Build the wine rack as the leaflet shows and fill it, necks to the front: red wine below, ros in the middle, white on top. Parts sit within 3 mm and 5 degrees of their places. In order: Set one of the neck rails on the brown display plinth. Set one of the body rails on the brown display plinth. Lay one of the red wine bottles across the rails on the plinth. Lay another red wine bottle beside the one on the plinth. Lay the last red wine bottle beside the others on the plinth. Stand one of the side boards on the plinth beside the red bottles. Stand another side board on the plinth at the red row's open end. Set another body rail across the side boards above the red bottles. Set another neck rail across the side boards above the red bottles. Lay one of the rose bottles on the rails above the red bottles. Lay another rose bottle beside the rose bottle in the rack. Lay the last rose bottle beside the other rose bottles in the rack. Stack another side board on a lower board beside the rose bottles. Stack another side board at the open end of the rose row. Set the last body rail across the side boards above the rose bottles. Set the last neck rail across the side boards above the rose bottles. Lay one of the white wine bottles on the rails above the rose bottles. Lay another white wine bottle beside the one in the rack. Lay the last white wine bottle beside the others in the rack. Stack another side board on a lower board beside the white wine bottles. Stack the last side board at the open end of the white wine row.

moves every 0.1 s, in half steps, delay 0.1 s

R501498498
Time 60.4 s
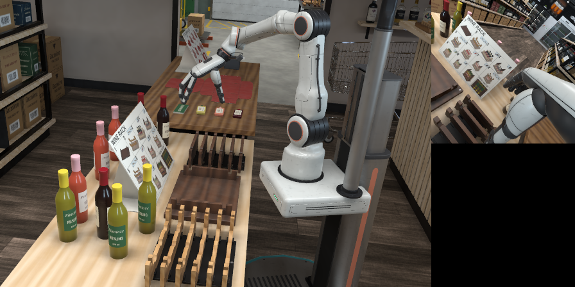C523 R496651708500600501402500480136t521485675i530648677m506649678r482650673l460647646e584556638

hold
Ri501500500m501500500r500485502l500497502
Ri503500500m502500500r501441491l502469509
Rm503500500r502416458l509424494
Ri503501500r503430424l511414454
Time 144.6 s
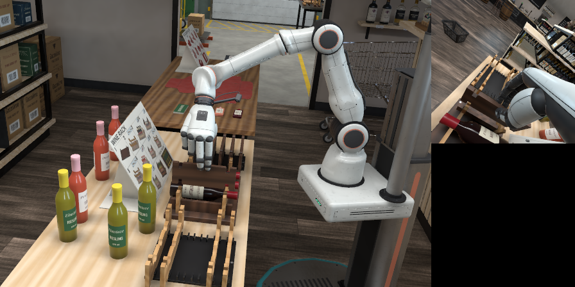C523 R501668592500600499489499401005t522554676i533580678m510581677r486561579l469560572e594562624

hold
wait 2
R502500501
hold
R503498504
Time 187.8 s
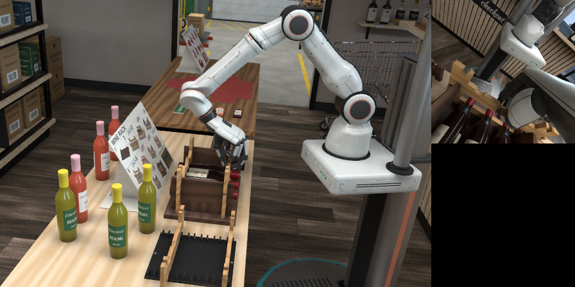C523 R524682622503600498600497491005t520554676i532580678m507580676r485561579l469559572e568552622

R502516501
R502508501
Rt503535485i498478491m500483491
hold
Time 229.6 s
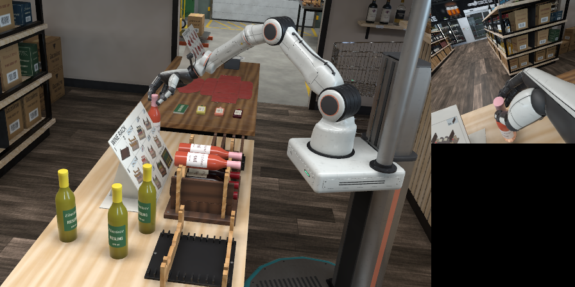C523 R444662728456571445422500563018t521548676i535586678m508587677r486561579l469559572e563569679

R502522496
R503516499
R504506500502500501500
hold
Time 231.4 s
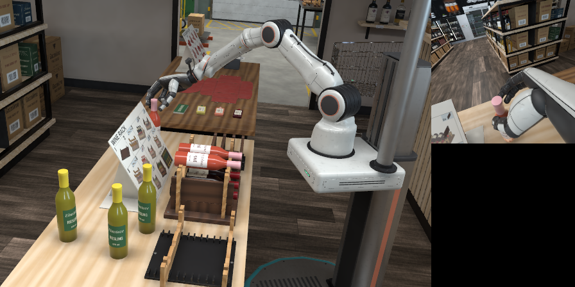C523 R444667728458572445422501562046t521532676i534599678m508600678r486558589l469556580e562572680

R507490504r500500503l501500502
R513478514l500500502
R520466522r500499502l500500502
R523460525
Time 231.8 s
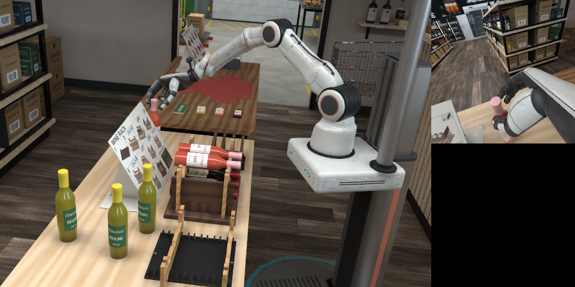C523 R445666729458572445422501562045t521534677i534600678m508600678r486558592l469556583e563571681

R526466527499500502500t500494500i500505500m501505500l501499501
R528480528495502504500t500489500i500511500m501511500l501499501
R531510527488504510500t500485500i500514500m500515500
R535550527480508517500
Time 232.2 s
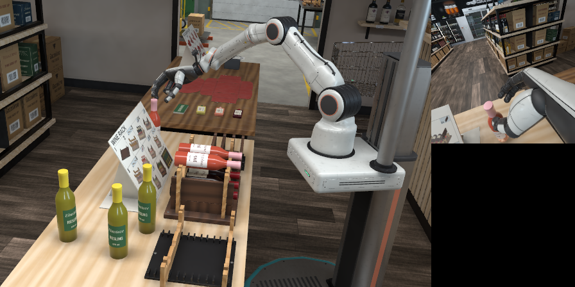C523 R450659736456571445423501563055t521529677i534605678m509605678r486557594l470555584e566569682

R541586526475512523500
R544604523472516528500m500501500
R541602517474518529500
R530588507478516525500
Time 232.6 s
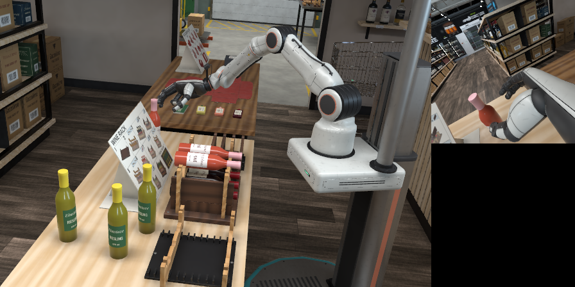C523 R458674741442553438428500569076t521518677i534614678m509615678r486557594l470555585e568581692

R510562494485512517500
R490534484
R485514481
R492502489
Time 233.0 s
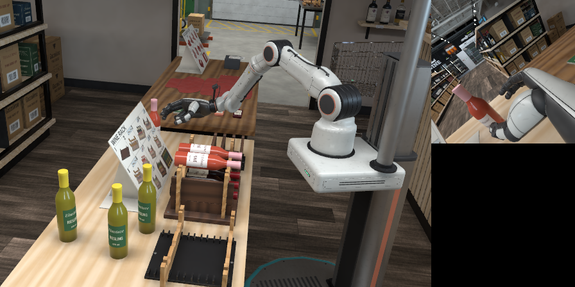C523 R460688741431537438433500575076t521518677i534614678m509615678r486557594l470555585e567594697

hold
hold
R501498498
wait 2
R500498500
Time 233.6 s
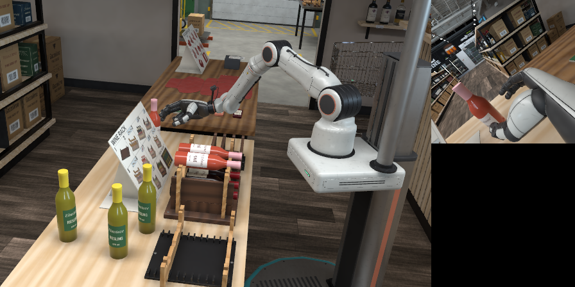C523 R459689740431538439434500575076t521518677i534614678m509615678r486557594l470555585e566594696

hold
hold
hold
R488504485
R474512473
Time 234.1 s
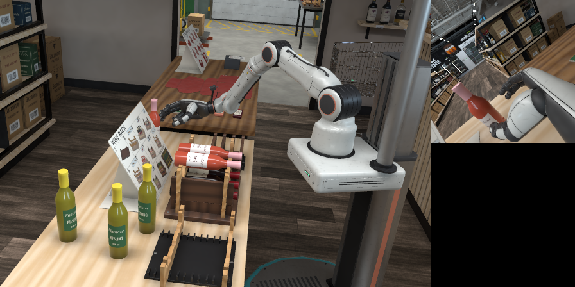C523 R458689740431538439434500575076t521518677i534614678m509615678r486557594l470555585e566594696

R467516465
R469516468
R471516469
R472514472t500504500i500497500m500497500
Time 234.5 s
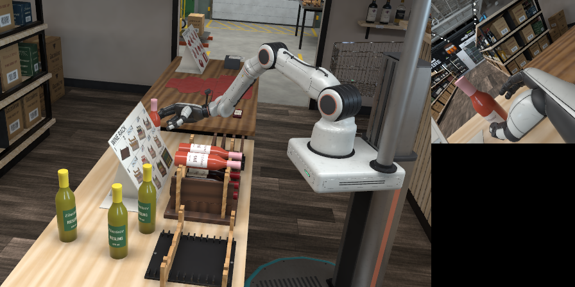C523 R452692733431538438433500575076t521518677i534614678m509615678r486557594l470555585e562596694

R473512475i499498500m500498500
R479510480t501514499i499493499m500494499r500501497l500501497
R489504486t500504500i500496500m500496500r500501500l500501500
Rt500503500i500495500m500495500r500500501l500500501
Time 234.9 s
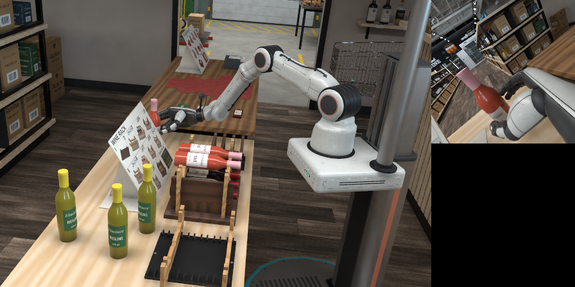C523 R446696728431538438433500575067t521523676i533611678m509612678r486557593l470555584e558599691

R503496499t500502500i500496500m500496500
Rt500503500i500495500m500495500
Rt500503500i500495500m500495500
Rt500503500i500501500m500496500
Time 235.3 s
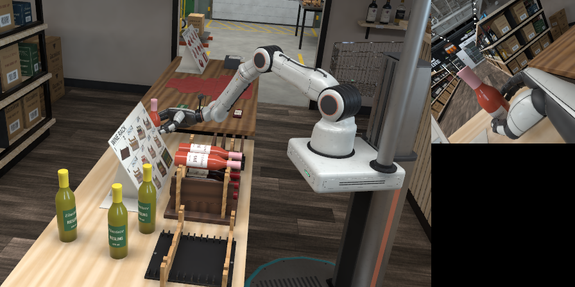C523 R445696728431538439434500575056t522528676i533605678m509606678r486557594l470555585e558599691

Rt500501500i500499500m500499500
Rt501517497i499491498m500493498r500501497l501500498
Rt502532492i498483497m500485495r500500496l501500496
R501494498t503541488i498479495m499480493r500500496
R503480499m499481494r500500496l501501496
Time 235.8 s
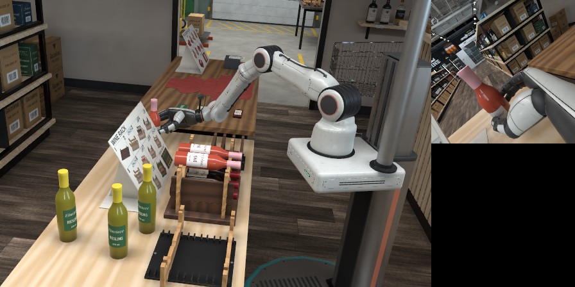C523 R445696728431538439434500575051t522531676i533604678m509603677r486557591l470556582e558599691

R504460497t504541488i498478495m499480494r500500496l501501496
R512438490507494504500r500500496
R524426481516486504500t508541487r500501496l500501497
R539428464526476502500r500501496l500501497
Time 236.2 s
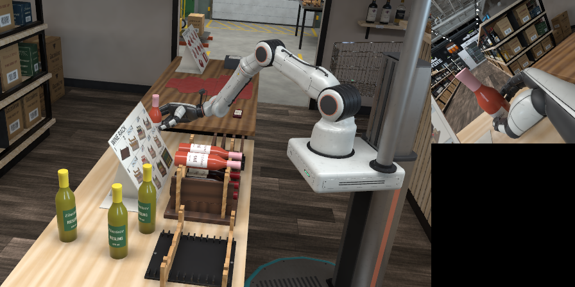C523 R447687726432540438432497573050t519531676i533602678m508602677r486557586l470557578e559593690

R552432448535468502500
R556438436538464504500r499501496l500501497
R555442434538462504500
R551448427537460503500
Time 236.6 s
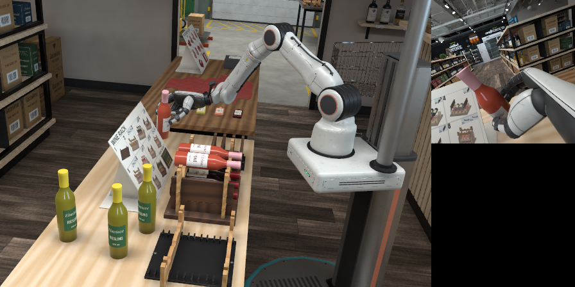C523 R458675714445556438418478553050t520531676i533602678m508602677r486558582l470558574e565576686

R548446421537460503500r500502499l500501499
R542450416537460503500
R538452409537460503500
R532458404535460502500r499502499
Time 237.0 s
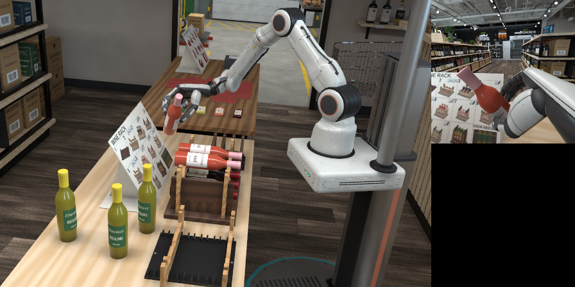C523 R469666697460573445408466520050t521531676i533602678m508602677r486560580l469559573e571560677

R528460399534458504500
R524466398534458504500
R522470397534458504500
R521472391533458506500
